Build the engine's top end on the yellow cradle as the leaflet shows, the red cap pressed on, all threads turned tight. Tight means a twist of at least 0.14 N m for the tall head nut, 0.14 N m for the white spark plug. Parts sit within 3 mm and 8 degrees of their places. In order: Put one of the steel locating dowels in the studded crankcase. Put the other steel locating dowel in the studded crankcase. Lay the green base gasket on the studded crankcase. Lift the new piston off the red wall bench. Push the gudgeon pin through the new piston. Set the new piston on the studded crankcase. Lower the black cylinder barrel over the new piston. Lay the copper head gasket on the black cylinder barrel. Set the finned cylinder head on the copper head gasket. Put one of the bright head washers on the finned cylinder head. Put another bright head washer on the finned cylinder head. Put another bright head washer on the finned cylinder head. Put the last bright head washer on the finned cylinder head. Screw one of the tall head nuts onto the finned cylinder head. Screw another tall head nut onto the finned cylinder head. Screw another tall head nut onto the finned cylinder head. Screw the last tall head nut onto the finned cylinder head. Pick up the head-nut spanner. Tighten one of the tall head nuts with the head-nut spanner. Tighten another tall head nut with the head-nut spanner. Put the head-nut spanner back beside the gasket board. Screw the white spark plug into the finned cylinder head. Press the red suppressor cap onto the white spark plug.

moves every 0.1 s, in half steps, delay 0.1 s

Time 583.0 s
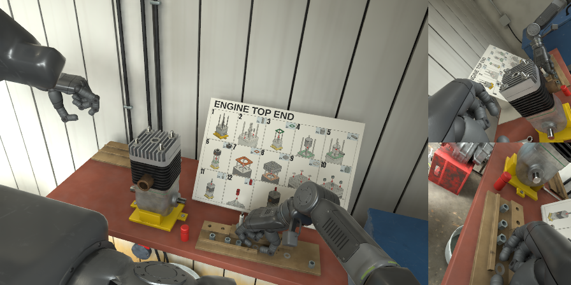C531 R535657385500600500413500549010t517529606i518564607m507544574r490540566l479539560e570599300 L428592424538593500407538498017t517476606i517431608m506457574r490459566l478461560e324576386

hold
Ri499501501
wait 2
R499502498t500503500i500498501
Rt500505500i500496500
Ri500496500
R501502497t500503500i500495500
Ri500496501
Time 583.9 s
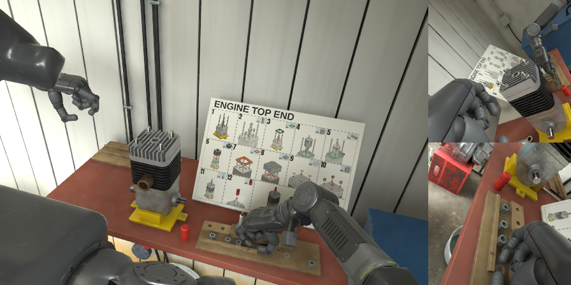C531 R535657385500600501413499549004t517534606i518561607m507544574r490540566l479539560e570599300 L428593424538593500407538498017t517476606i517431608m506457574r490459566l478461560e324576386

Rt500498500i500500501
Rt500500499i500499499m500500499r500500499l500500499
Rt501503498i501496498m500500497r500500497l500500497
Rl501500497
Rt500503499m500500497r500500497
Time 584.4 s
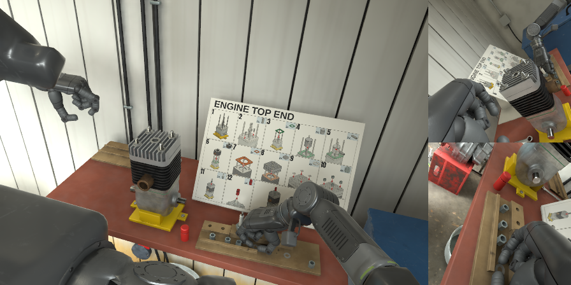C531 R535657385500600501413499549003t518533606i518559607m507544572r490540565l478539558e570599300 L428593424538593500407538498017t517476606i517431608m506457574r490459566l478461560e324576386

Rm500500497r500500497l501501498
Rm500500497r500500497l500500498
Rm500500497r500500497l500500498
Rm500500497r500500497l500500498
hold
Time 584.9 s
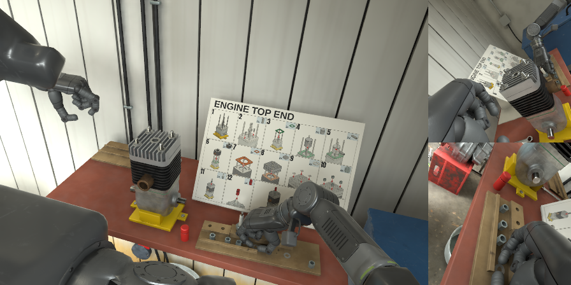C531 R535657385500600501413499549003t518533606i519559607m507544567r490540559l479540554e570599300 L428593424538593500407538498017t517476606i517431608m506457574r490459566l478461560e324576386

Rm500500497r500501498l500501498
R501498497
R501496497
R501492497r499501499l500501500
R499488498
R497484499
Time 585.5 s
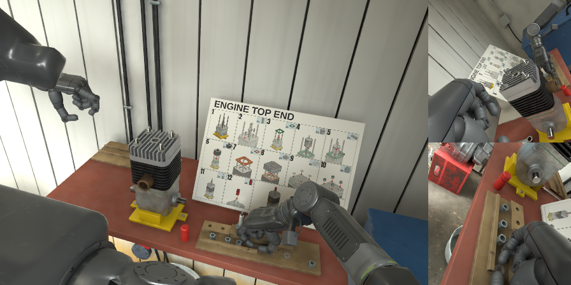C531 R536657385500600500413500549003t518533606i519559607m507544564r490541558l478541552e570599300 L428593424538593500407538498017t517476606i517431608m506457574r490459566l478461560e324576386

R497480499
R499478498
R499480498
R499486498
hold
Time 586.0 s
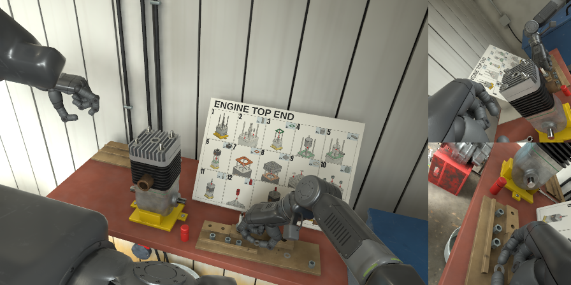C531 R535653384500600500413500549003t518533606i519559607m507544564r490542557l478541552e571598300 L428592424538593500407538498017t517476606i517431608m506457574r490459566l478461560e324576386

hold
hold
R496490495502500499500
R494476489
R493452481503504497500
R491434474505506496500
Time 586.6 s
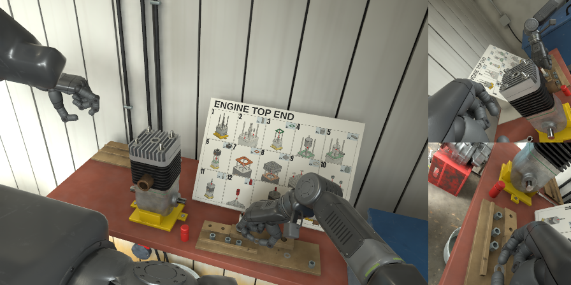C531 R535650384500600501413500549003t518533606i519559607m507544564r490542557l478541552e571597299 L428593424538593500407538498017t517476606i517431608m506457574r490459566l478461560e324576386

R484418472507508495500
R478410474507508495500
R468412488507508495500
R458420506507508495500
R444430528507508495500
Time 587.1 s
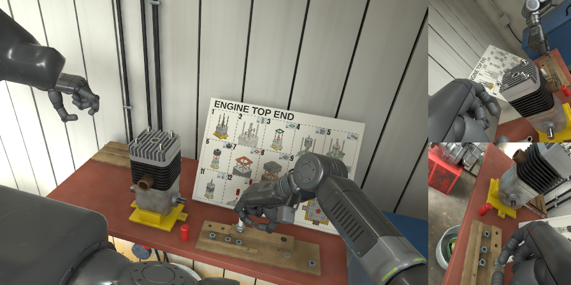C531 R530630378505600507416500555003t518533606i519559607m507544564r490542557l478541552e571590291 L428592424538593500407538498017t517476606i517431608m506457574r490459566l478461560e324576386

R435438546506508494500e501500576
R430444556506508494500
R426444562509510495500
R424446560509510495500
R425448560508510493500
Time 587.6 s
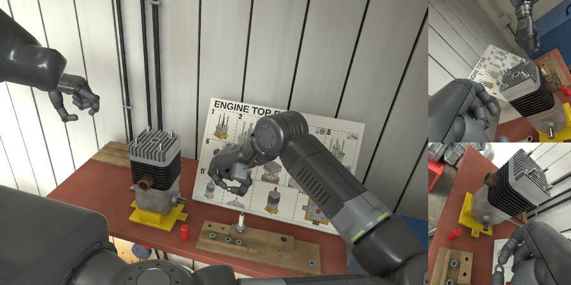C531 R514614390510599512421501561003t518533606i519559607m507544564r490542557l478541552e571590311 L428593424538593500407538498017t517476606i517431608m506457574r490459566l478461560e324576386

R425446560508508493500
R427448559507508495500
R426446562509508495500
R426446562508510493500
R429448558508510493500e440454582
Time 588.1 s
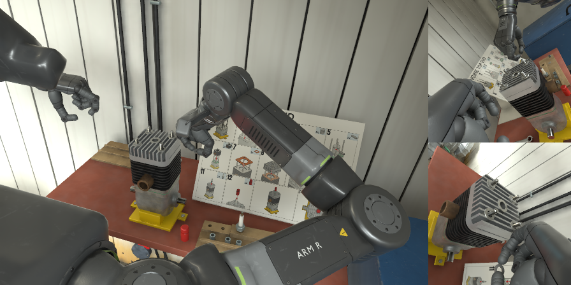C531 R495600407517597518426501567003t518533606i519559607m507544564r490542557l478541552e560584339 L428593424538593500407538498017t517476606i517431608m506457574r490459566l478461560e324576386

R434456553509508495500e443458566
R452480538
R472504522504504499500
R491516510
R500516500
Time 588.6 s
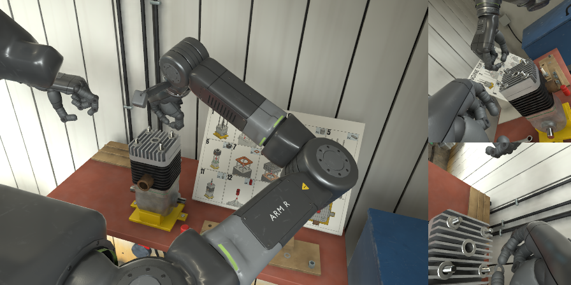C531 R480593420523595521431501572003t518533606i519559607m507544564r490542557l478541552e548576354 L427593424538593500407538498017t517476606i517431608m506457574r490459566l478461560e324576385

hold
hold
R501498497
hold
hold
R501498497
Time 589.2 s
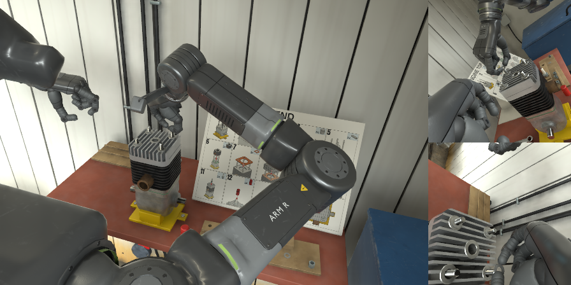C531 R480595420523595521431500572003t518533606i519559607m507544564r490542557l478541552e548578354 L427593424538593500407538498017t517476606i517431608m506457574r490459566l478461560e324576385

R503498497
hold
R503498497
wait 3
R501502497
R501504497
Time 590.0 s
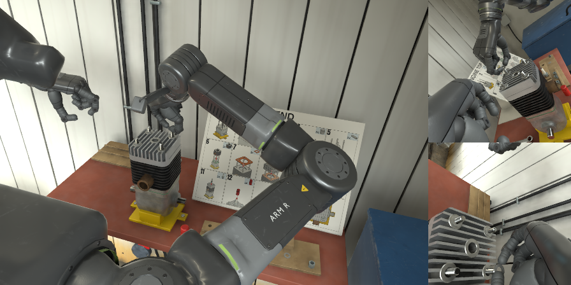C531 R480596420523595521431500572003t518533606i519559607m507544564r490542557l478541552e548578354 L427593424538593500407538498017t517476606i517431608m506457574r490459566l478461560e324576385

R503506497
R503506497
hold
R502500499
R503498501
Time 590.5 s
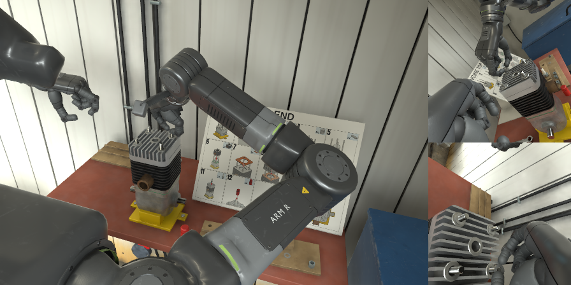C531 R481597420523595521431500572003t518533606i519559607m507544564r490542557l478541552e549579354 L427593424538593500407538498017t517476606i517431608m506457574r490459566l478461560e324576385

hold
R502500499
R501504497
R501506497
R501504497
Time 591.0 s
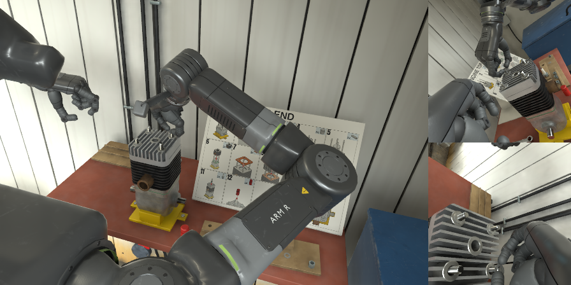C531 R481598420523595521431500572003t518533606i519559607m507544564r490542557l478541552e549580354 L427593424538593500407538498017t517476606i517431608m506457574r490459566l478461560e324576385

R501502497
hold
hold
hold
R501500497
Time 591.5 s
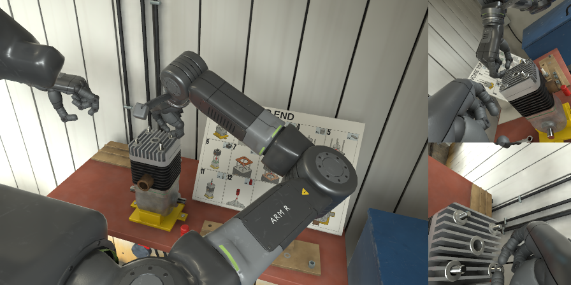C531 R481599420523595521431500572003t518533606i519559607m507544564r490542557l478541552e549580354 L427593424538593500407538498017t517476606i517431608m506457574r490459566l478461560e324576385

R501502497
R501504497
R501504497
R501504497
R501500497t501503499i500497499
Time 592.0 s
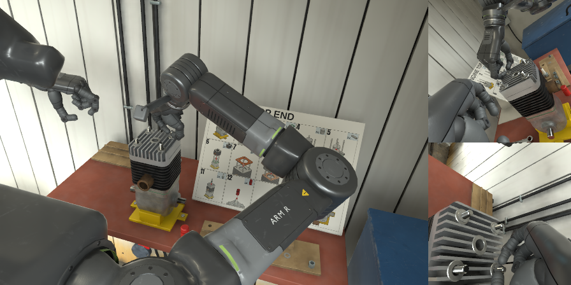C531 R481600420523595521431500572003t518533606i519559607m507544564r490542557l478541552e549581354 L427593424538593500407538498017t517476606i517431608m506457574r490459566l478461560e324576385

Rt500501500i500499500
Rt500499500i500501500
Rt500498500i500502500
Rt500497500i500503500
Rt499496500i499506500m500499504r500499503l500498502
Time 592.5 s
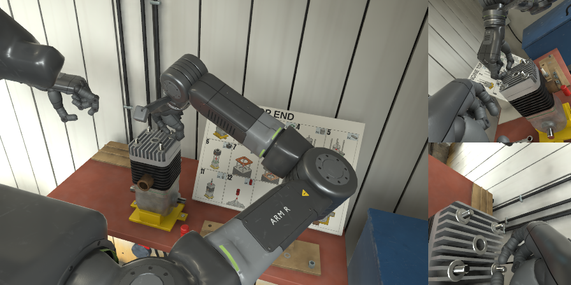C531 R481600420523595521431500572005t518532606i518560608m507544564r490542557l478541552e549581354 L427593424538593500407538498017t517476606i517431608m506457574r490459566l478461560e324576385

Rm500500506r501497503l500498503
Rt500498500m500500506r500499506l500499502
R501496497m499500506l501500502
R501482497
R501468497r500500502l500500502
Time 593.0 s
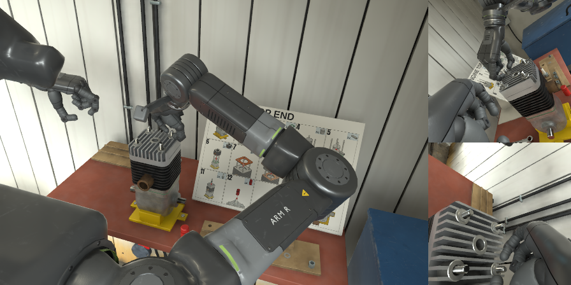C531 R481599420523595521431500572011t517528606i517566608m506543573r490540564l479540556e549580354 L427593424538593500407538498017t517476606i517431608m506457574r490459566l478461560e324576385

R501460497m500500501r500500502l500500502
R501464497
R501476497l500500502
R501490497
hold
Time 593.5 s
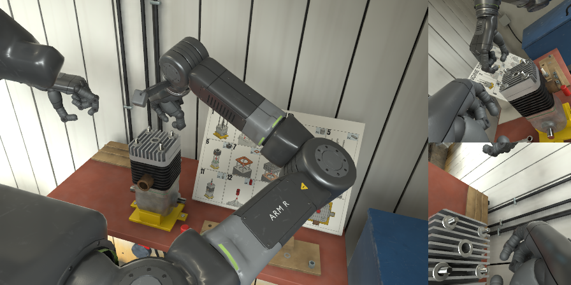C531 R481592420523595521431500572011t518528606i517566608m506543574r490540566l478540559e548577355 L427593424538593500407538498017t517476606i517431608m506457574r490459566l478461560e324576385

Rl501500501
R502498495
R510500492500496500500l501499501
R523504486499492503500
R544510474497486503500
R563516463495480504500
R580524455491474505500e554530430
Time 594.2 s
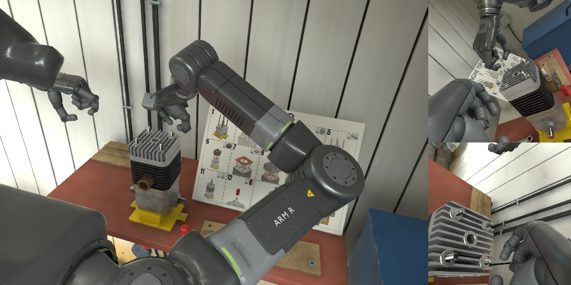C531 R485593418520596521427500568011t518528606i517566608m506543574r490540566l479539560e552579351 L427593424538593500407538498017t517476606i517431608m506457574r490459566l478461560e324576385

R587536451490470508500e553534422
R585548452491472505500
R582558455491472503500
R577562459491474503500
R575568459491474503500
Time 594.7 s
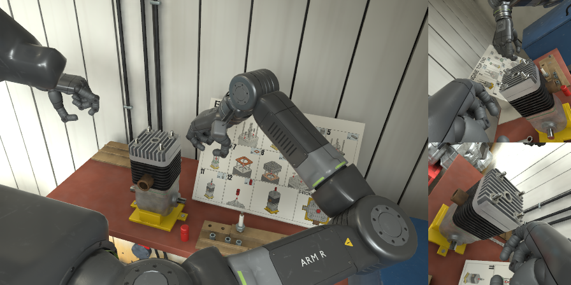C531 R508606405510598517411501546011t518528606i517566608m506543574r490540566l479539560e566590327 L428592424538593500407538498017t517476606i517431608m506457574r490459566l478461560e324576385

R572570458491474503500
R572570458490474501500
R574572457490474501500
R573570460492476501500
R575572459492476501500e507506464
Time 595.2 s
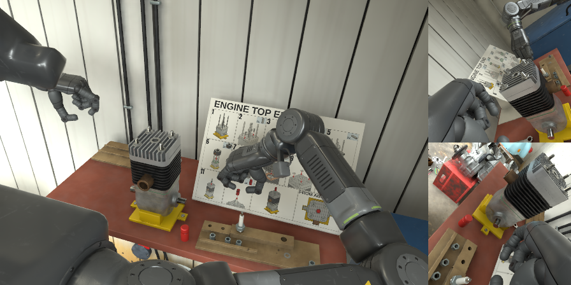C531 R526623395505599512404501527011t518528606i517566608m506543574r490540566l479539560e569596316 L428592424538593500407538498017t517476606i517431608m506457574r490459566l478461560e324576386

R573570460492474501500e503506473
R572568458490474501500
R568570459490474501500
R563564463492478501500
R553552469494482502500
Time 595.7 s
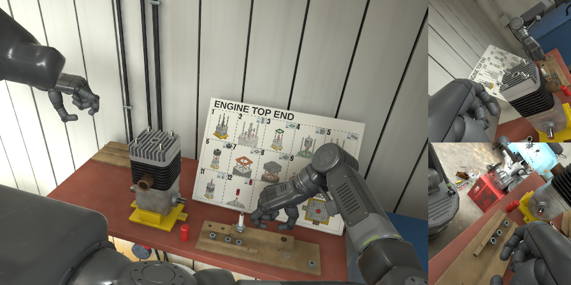C531 R547644383501600503400501502011t518528606i517566608m506543574r490540566l479539560e569600309 L428593424538593500407538498017t517476606i517431608m506457574r490459566l478461560e324576385

R539536478496486501500
R523520486497490499500
R508508493
R501500497
hold
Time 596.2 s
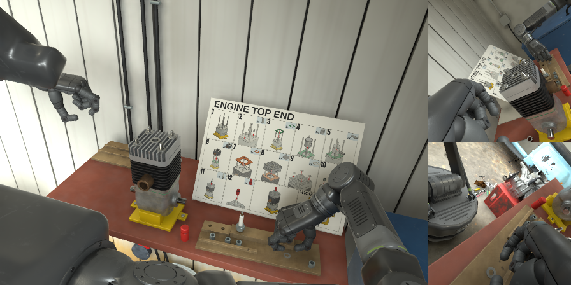C531 R554652379500600501400500493011t518528606i517566608m506543574r490540566l479539560e569601309 L428592424538593500407538498017t517476606i517431608m506457574r490459566l478461560e324576385

hold
hold
hold
R496498501
hold
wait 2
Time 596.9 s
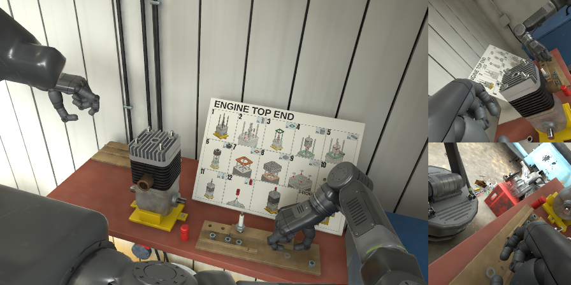C531 R554652380500600501400500493011t518528606i517566608m506543574r490540566l479539560e569601309 L428592424538593500407538498017t517476606i517431608m506457574r490459566l478461560e324576385

R500504500
R498512501498500501500
R498520501
R498524501
R498520501
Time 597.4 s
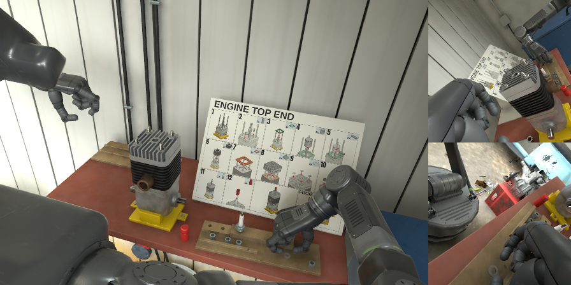C531 R554655380500600500400500493011t518528606i517566608m506543574r490540566l479539560e569602310 L428593424538593500407538498017t517476606i517431608m506457574r490459566l478461560e324576385

R497512499
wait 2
R499500498
Rt500503500i500498501
R499502498t500505500i500496501
Ri500495500
